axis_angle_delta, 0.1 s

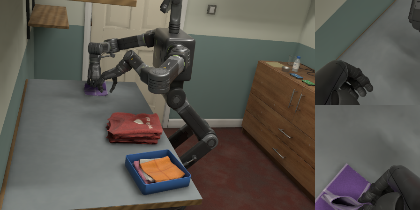R 422 -66 49, 1 -45 -90, -2 90 -45, 0, tips 14 39 126, 22 51 126, 3 50 125, -13 47 122, -27 49 110. L 387 168 118, 7 -2 -100, -98 17 -7, 31, tips 15 -24 124, 21 -69 125, 4 -69 125, -13 -70 122, -28 -72 109. Base. Camera 593 1815 784, -26 -88 -40, -96 23 13

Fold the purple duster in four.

right position: 0.0 0.2 -0.2; rotation: -0.95 -0.21 -0.24 1.1; thumb: 0.3 2.5 -1.0; index: -0.3 -1.5 -0.6; middle: 0.1 -0.6 -0.3; ring: 0.0 0.1 0.0; little: 0.0 0.1 0.0
left position: 0.0 0.0 0.0; rotation: 0.99 -0.15 0.04 0.1; gripper: 3.1; thumb: 0.0 -0.1 0.0; index: 0.0 0.0 0.0; middle: 0.0 0.0 0.0; ring: 0.0 0.0 0.0; little: 0.0 0.0 0.0
base: 0.0 0.0 0.0
